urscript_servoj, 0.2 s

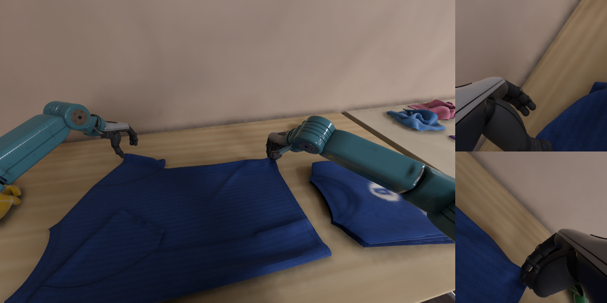R joints 82 37 -70 93 -138 63 -135, 667 -159 832, 13 3 -99, 97 21 14, 0, tips 18 43 122, 21 57 125, 4 56 125. L joints 82 45 -57 64 67 -59 3, 710 368 838, 3 0 -100, -98 17 -3, 54, tips 15 -12 125, 21 -81 126, 4 -82 125. Torso joints 179. Base. Head 0 40. Camera 211 0 1240, 77 0 -64, 0 -100 0
servoj([1.4305, 0.6512, -1.2156, 1.6304, -2.4052, 1.1034, -2.3537]) # right
rq_move(255) # right
set_thumb([0.018, 0.043, 0.122]) # right
set_index([0.021, 0.057, 0.125]) # right
set_middle([0.004, 0.056, 0.125]) # right
servoj([1.4371, 0.7897, -0.9982, 1.1182, 1.1609, -1.0315, 0.0574]) # left
rq_move(111) # left
set_thumb([0.015, -0.012, 0.125]) # left
set_index([0.021, -0.081, 0.126]) # left
set_middle([0.004, -0.082, 0.125]) # left
set_torso([0.179])
set_base([0.000, 0.000, 0.0000])
set_head([-0.0013, 0.6982])

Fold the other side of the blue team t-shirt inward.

set_thumb([0.018, 0.061, 0.113]) # right
set_index([0.020, 0.041, 0.118]) # right
set_middle([0.005, 0.049, 0.121]) # right
servoj([1.4275, 0.7951, -0.9978, 1.1259, 1.1594, -1.0247, 0.0608]) # left
rq_move(112) # left
set_thumb([0.015, -0.013, 0.124]) # left
set_index([0.022, -0.081, 0.125]) # left
set_middle([0.004, -0.081, 0.125]) # left
set_base([0.000, 0.000, 0.0001])
